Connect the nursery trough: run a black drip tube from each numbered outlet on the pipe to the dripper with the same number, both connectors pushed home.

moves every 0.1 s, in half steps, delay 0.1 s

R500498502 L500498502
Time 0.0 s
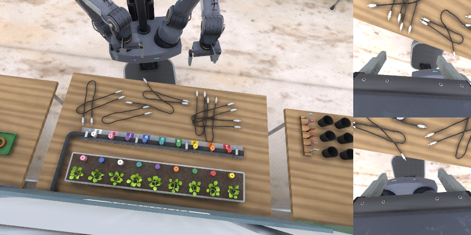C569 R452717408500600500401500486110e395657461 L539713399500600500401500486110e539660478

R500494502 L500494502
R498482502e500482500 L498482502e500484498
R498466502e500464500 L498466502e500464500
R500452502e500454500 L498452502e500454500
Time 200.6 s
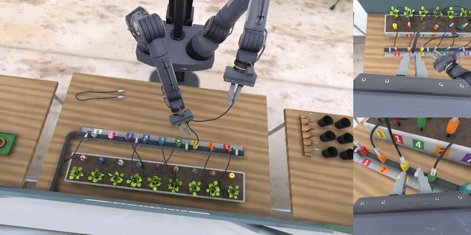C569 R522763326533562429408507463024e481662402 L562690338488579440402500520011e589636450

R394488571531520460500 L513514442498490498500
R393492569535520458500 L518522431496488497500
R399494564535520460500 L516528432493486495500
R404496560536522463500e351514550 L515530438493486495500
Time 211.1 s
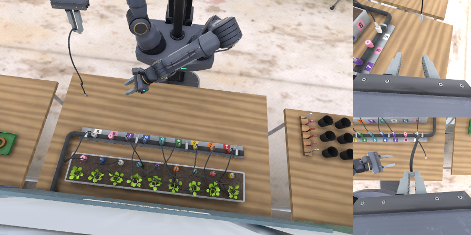C569 R415660394498593463400499503010e461632475 L446739376422562489485500599043e553655394

hold
hold
hold
R502498504
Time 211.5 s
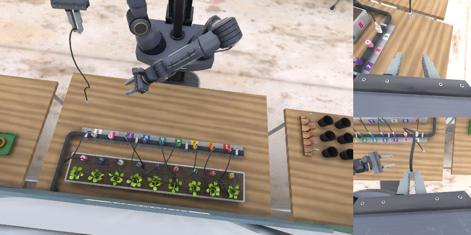C569 R415660394498593463400499503010e461632475 L446739376422562489485500599043e553656394

hold
hold
hold
hold
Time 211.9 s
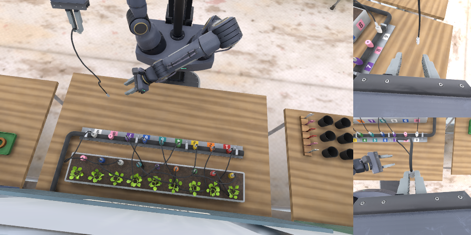C569 R415660395498593463400499503010e461632475 L446739376422562489485500599043e553656394

hold
hold
hold
hold
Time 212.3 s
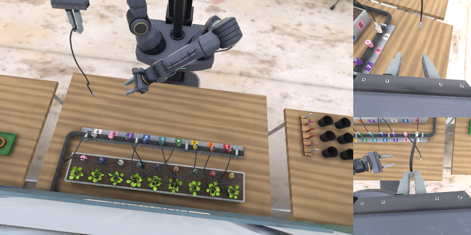C569 R416660394498593463400499503010e461632475 L446739376422562489485500599043e553656394

hold
hold
hold
hold
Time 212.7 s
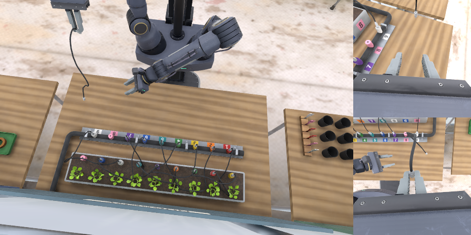C569 R416660394498593463400499503010e461632475 L446739376422562489485500599043e553656394

hold
hold
hold
hold
